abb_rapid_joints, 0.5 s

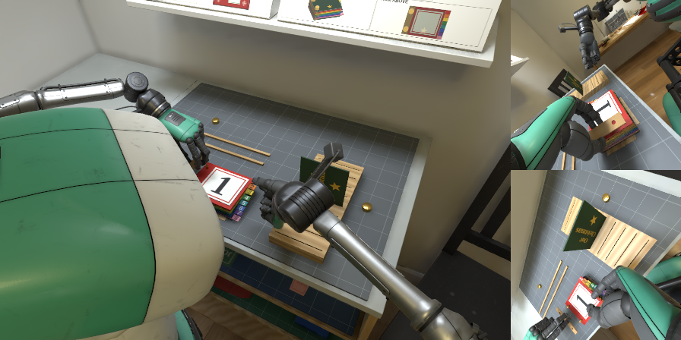R joints 107 32 -87 123 -99 51 -15, 401 148 151, -11 96 -25, 45 -18 -88, 2, tips 16 34 124, 16 59 125, 6 44 73, -10 40 65, -22 39 59. L joints 71 120 -67 121 151 -61 -80, 349 363 89, 8 -20 -98, -42 88 -21, 20, tips 14 -28 124, 24 -63 126, 6 -64 125, -10 -42 56, -22 -41 51. Torso joints 161. Base. Camera 142 -237 667, 38 59 -71, 81 -59 -6
T_ROB_R: MoveAbsJ [107.1,32.3,-86.7,123.3,-99.4,51.4,-15.3], vmax, fine, tool0;
T_ROB_R: g_MoveTo 2.2;
T_ROB_R: Set_thumb [15.6,34.3,124.0];
T_ROB_R: Set_index [16.0,59.4,124.9];
T_ROB_R: Set_middle [6.2,43.5,73.1];
T_ROB_R: Set_ring [-9.5,40.1,65.0];
T_ROB_R: Set_little [-21.5,39.2,58.9];
T_ROB_L: MoveAbsJ [70.8,119.8,-66.7,120.7,150.9,-60.8,-80.3], vmax, fine, tool0;
T_ROB_L: g_MoveTo 20.1;
T_ROB_L: Set_thumb [14.5,-28.4,124.4];
T_ROB_L: Set_index [23.9,-63.2,125.5];
T_ROB_L: Set_middle [6.1,-63.8,125.4];
T_ROB_L: Set_ring [-9.9,-42.1,56.3];
T_ROB_L: Set_little [-21.6,-41.5,51.2];
Set_torso [160.7];
Set_base [0.0,0.0,0.0];

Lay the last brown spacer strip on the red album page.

T_ROB_R: MoveAbsJ [109.6,34.3,-84.0,115.4,-90.7,54.4,-48.0], vmax, fine, tool0;
T_ROB_R: g_MoveTo 4.8;
T_ROB_R: Set_thumb [15.6,32.4,124.5];
T_ROB_R: Set_index [15.6,61.1,125.3];
T_ROB_R: Set_middle [6.2,43.5,73.4];
T_ROB_R: Set_ring [-9.6,40.3,65.5];
T_ROB_R: Set_little [-21.4,39.2,59.4];
T_ROB_L: MoveAbsJ [71.5,119.5,-70.2,122.9,152.1,-57.4,-82.8], vmax, fine, tool0;
T_ROB_L: g_MoveTo 5.3;
T_ROB_L: Set_thumb [15.0,-33.8,123.1];
T_ROB_L: Set_index [23.7,-60.7,124.5];
T_ROB_L: Set_middle [5.9,-61.7,124.4];
T_ROB_L: Set_ring [-9.9,-41.9,58.8];
T_ROB_L: Set_little [-20.8,-40.4,54.1];
Set_base [0.0,-0.1,0.0];
